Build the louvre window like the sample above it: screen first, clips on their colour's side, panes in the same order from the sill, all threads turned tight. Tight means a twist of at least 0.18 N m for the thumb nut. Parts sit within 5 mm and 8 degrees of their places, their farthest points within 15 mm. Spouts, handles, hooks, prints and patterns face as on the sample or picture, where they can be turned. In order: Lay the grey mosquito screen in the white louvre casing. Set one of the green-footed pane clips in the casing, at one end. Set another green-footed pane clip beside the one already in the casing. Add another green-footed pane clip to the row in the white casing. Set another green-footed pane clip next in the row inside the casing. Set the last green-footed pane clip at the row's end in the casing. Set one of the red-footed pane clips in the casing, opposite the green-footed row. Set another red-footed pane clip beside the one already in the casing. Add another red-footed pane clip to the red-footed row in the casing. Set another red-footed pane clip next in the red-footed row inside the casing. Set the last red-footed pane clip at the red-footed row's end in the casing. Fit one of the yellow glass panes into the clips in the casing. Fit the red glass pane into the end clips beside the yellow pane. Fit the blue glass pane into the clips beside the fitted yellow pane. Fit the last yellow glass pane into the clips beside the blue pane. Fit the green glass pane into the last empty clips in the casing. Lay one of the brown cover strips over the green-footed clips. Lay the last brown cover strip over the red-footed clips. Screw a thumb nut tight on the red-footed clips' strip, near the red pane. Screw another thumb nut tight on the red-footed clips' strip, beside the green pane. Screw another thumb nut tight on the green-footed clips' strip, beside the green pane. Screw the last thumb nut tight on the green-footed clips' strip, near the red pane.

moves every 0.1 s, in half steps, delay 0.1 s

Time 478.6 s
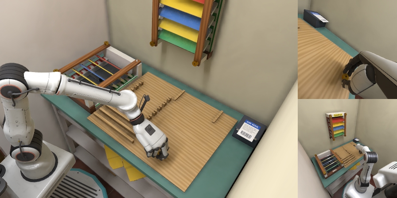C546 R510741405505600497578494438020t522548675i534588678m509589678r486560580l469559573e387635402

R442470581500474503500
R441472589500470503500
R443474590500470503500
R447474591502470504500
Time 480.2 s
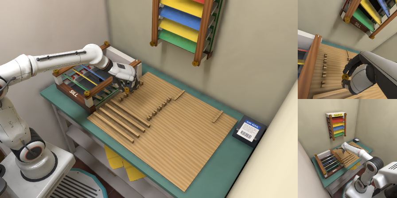C546 R473717490504600501593496536020t522548676i534588678m509589678r485561580l469559573e374634399

R497478606504466501500
R501478607503466500500t502516495i498493498
R508480604503466500500
R516482608506466499500
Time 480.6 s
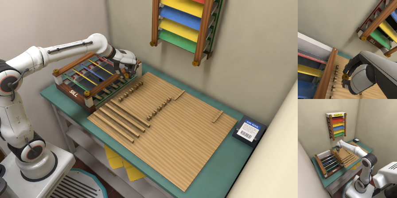C546 R472713510503600501583496556020t522548676i534588678m509589678r485561580l469559573e380635407

R522484606506468499500
R529486604504472498500
R536490596504474498500
R539494583506478499500
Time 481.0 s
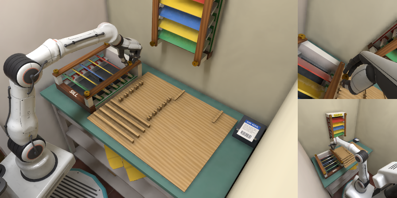C546 R476710533503600502567496574020t522548676i533588678m509589678r485561580l469559573e392640422

R538498564504484501500
R532506544504488498500
R523516526504494498500
R511518512
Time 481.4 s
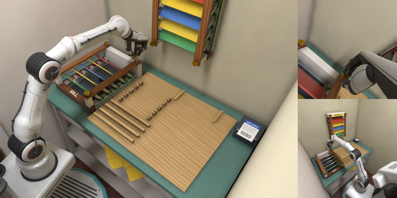C546 R483710548503600503556496583020t522548676i533588678m509589678r485561580l469559573e402648435

R504518501503500500500
R501510498
hold
hold
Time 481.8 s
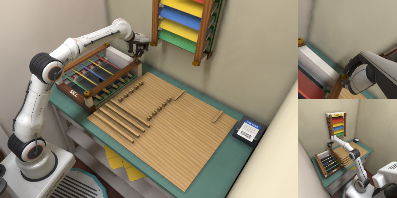C546 R485714550503600505555495583020t522548676i533588678m509589678r485561580l469559573e404649436

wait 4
R498498496
hold
hold
hold
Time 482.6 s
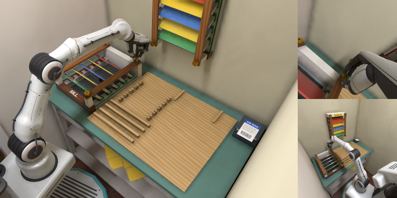C546 R485714550503600505555494583020t522548676i533588678m509589678r485561580l469559573e404649436

R498502499
R500506497
R501506498
R503502497500504500500
R501500498
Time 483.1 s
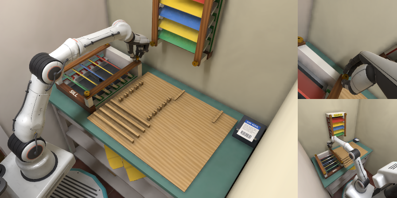C546 R485715550503600505555495583020t522548676i533588678m509589678r485561580l469559573e404649436

R499500502500504500500
R496500502500506500500
R493500499
R497498495500504497500
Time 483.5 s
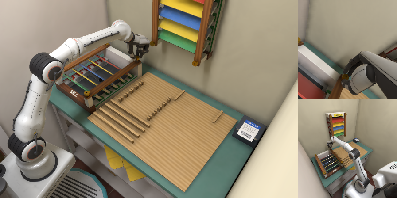C546 R485715550503600505558495581020t522548676i533588678m509589678r485561580l469559573e403649437

R498498493501504498500
R499500494500504500500
R503500497500506500500m500490496
R501502498
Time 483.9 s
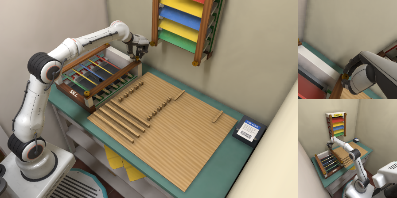C546 R485716550504600505561494579020t522548676i533588678m509589678r485561580l469559573e402648436

R498504499500504500500
hold
hold
R498498499
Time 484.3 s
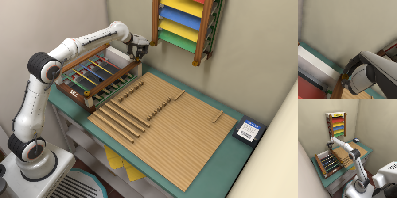C546 R485717550504600505563494577020t522548676i533588678m509589678r485561580l469559573e402648436

hold
R498498499500502500500
R498502499500508500500
R498506499500516500500
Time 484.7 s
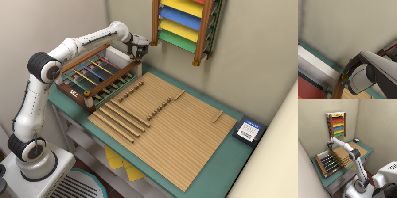C546 R485717550504600505564494577020t522548676i533588678m509589678r485561580l469559573e402648436

R498506499500522500500
R498502499500526500500
R497500497498530499500
R498500499498530499500
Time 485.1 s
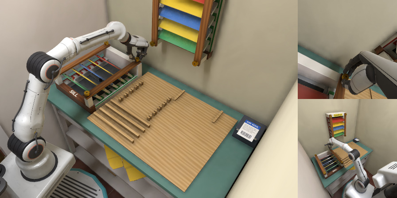C546 R485718550504600505575494566020t522548676i533588678m509589678r485561580l469559573e401648437

R498500499499524502500
R500500497499518502500
R500500497498510499500
hold
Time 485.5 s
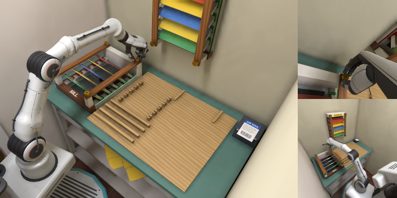C546 R485718550504600503586495550020t522548676i533588678m509589678r485561580l469559573e400649440

hold
Rt501512496i499494498m500493497
R500500497500500500500t500504499i500498499m500498499
Rt500499500i500501500m500501500l500500501
Rt500499500i500501500m500501500l500500501
Rt500498500i500502500m500501500l501500500
R500500497m500501500l501500500
